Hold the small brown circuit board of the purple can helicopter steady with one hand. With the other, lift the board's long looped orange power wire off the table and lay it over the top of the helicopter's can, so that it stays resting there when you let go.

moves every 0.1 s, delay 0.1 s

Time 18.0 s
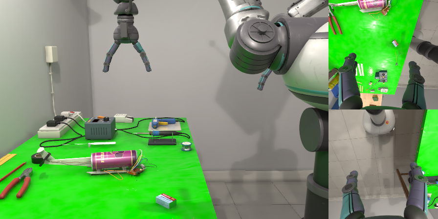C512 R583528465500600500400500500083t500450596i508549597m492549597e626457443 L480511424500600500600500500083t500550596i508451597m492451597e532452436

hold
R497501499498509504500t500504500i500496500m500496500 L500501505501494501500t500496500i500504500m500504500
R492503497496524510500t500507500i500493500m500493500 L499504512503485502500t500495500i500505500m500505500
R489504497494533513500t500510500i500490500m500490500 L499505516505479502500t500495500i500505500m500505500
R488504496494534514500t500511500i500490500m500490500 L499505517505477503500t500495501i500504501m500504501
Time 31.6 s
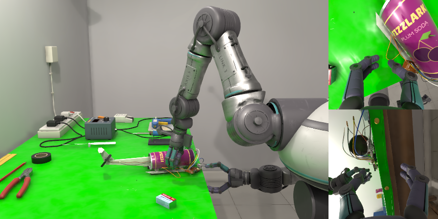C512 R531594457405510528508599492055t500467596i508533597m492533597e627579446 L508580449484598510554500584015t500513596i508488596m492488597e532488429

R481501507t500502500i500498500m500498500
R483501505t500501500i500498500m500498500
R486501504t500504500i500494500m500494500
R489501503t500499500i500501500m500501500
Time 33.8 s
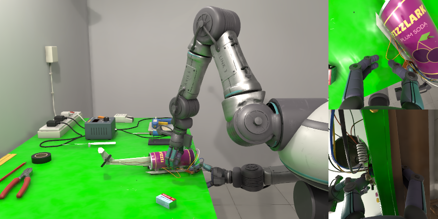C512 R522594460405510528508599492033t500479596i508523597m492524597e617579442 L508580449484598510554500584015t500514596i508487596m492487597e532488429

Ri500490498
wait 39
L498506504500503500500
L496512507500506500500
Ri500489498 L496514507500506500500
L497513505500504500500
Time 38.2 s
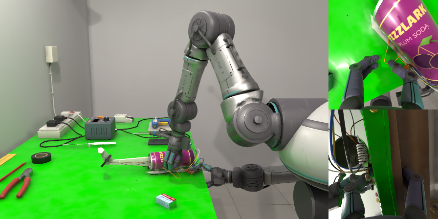C512 R522594460405510528508599492033t500479596i508523597m492524597e617579442 L506585452485598511559500581015t500514596i508487596m492487597e528491432

L499511502
L500509501
L500505500
hold
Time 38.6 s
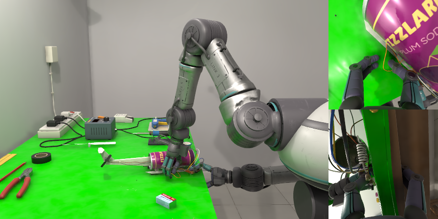C512 R522594460405510528508599492033t500479596i508523597m492524597e617579442 L506589453485598512560500580015t500514596i508487596m492487597e525494435

hold
Rt500511498 Lt500498500i500501500m500502500
Lt500495500i500504500m500505500
Lt500495500
Rt500511497 Lt500495500i500504500m500505500
Lt500495500i500504500m500505500
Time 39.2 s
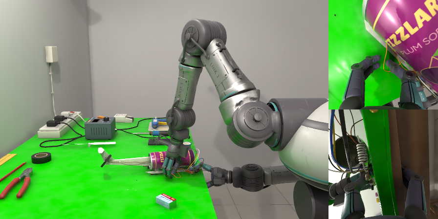C512 R522594460405510528508599492033t500479596i508523597m492524597e617579442 L506589452485598512560500580006t500509596i508491597m492492597e525494435

Lt500495500i500504500m500505500
Lt500495500i500504500m500505500
Lt500495500i500505500m500506500
Lt500494500i500505500m500506500
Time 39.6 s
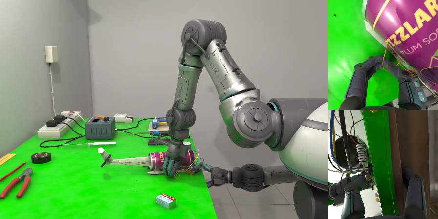C512 R522594460405510528508599492033t500479596i508523597m492524597e617579442 L506589452485598512560500580000t500504596i508495597m492496597e525494435

Li500505500m500506499
Lt500495499i500506500
Lt500497498i500504499m500503498
Lt500491496i500506497m500507497
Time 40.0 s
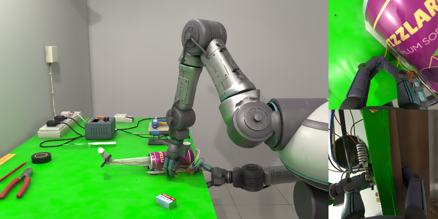C512 R522594460405510528508599492033t500479596i508523597m492524597e617579442 L506589452485598512560500580000t500502597i508498598m492499598e525494435

Lt500489494i500507496m500509496
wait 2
Li500507497m500506497
Lt500492496
Lm500506497
Lt500492495i500507496
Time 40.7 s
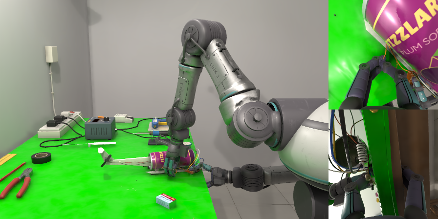C512 R522594460405510528508599492033t500479596i508523597m492524597e617579442 L506589452485598512560500580000t500497595i508499597m492503596e525494435

L500499500t500492495m500506497
L501495501t500492495i500508496m500506497
L501490501499500499500t500492495
L502484503498498496500
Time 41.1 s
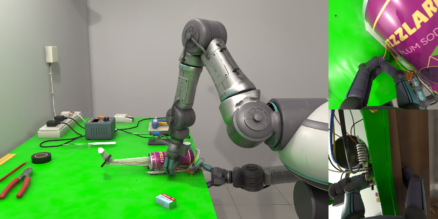C512 R522594460405510528508599492033t500479596i508523597m492524597e617579442 L506587453485598511560500580000t500496595i508499597m492505595e526492434

L504479506498496494500t500492495m500505497
L505477507497494493500i500509496
L504476508496494492500t500492495m500505497e506492490
L504476508496494491500i500509495
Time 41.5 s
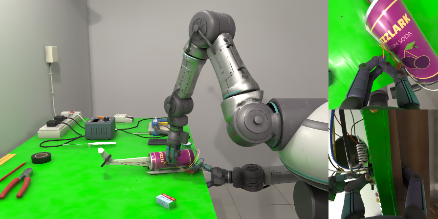C512 R522594460405510528508599492033t500479596i508523597m492524597e617579442 L508578455494600506555498584000t500496595i508499597m492506595e530488429

L505478507497495492500t500491494
Ri500489497 L503486504498497495500i500510495
L501495501
Lt500491494m500504497
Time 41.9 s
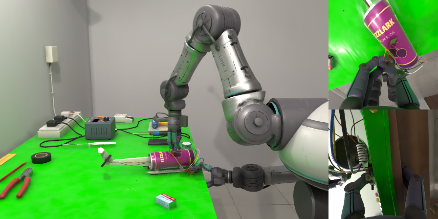C512 R522594460405510528508599492033t500479596i508523597m492524597e617579442 L509571458503600502549496587000t500495594i508499597m492507594e531487427

Li500510495
Lt500491494m500505497
hold
Li500509495
Lt500491494
hold
Li500509495
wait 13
Rm500490498
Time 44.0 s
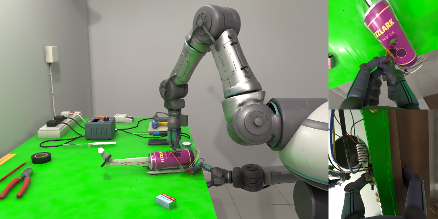C512 R522594460405510528508599492033t500479596i508523596m492524597e617579442 L509571458503600502549496587000t500492593i508502595m492509593e531487427

hold
hold
Li500509495m500504497
Lt500492494
hold
hold
Li500509495
hold
Lm500504498
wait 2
L493497510495494498500
L486494520491488496500
L483494524490487495500
